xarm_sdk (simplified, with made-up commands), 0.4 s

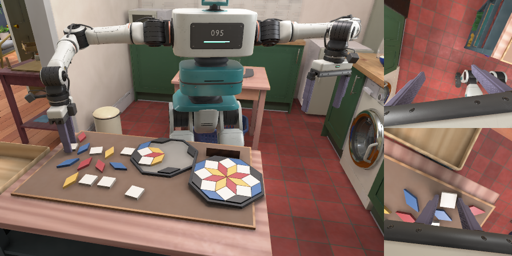R 321 -557 26, 0 1 -100, -100 -3 0, 51. L 350 360 166, 0 0 -100, 20 -98 0, 128. Base. Camera 1180 -199 545, -88 9 -48, 10 100 1
right.set_servo_cartesian([321.5, -557.4, 26.2, 180.0, 0.3, -88.3])
right.set_gripper_position(337)
left.set_servo_cartesian([349.9, 359.9, 166.4, 179.8, 0.0, 11.5])
left.set_gripper_position(850)
base.move(0.0, 0.0, 0.0)

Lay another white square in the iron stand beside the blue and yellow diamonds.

right.set_servo_cartesian([321.5, -557.4, 26.4, 180.0, 0.3, -88.3])
right.set_gripper_position(237)
left.set_servo_cartesian([350.2, 359.8, 166.4, 179.8, 0.0, 11.5])
base.move(-0.2, 0.1, 0.0)
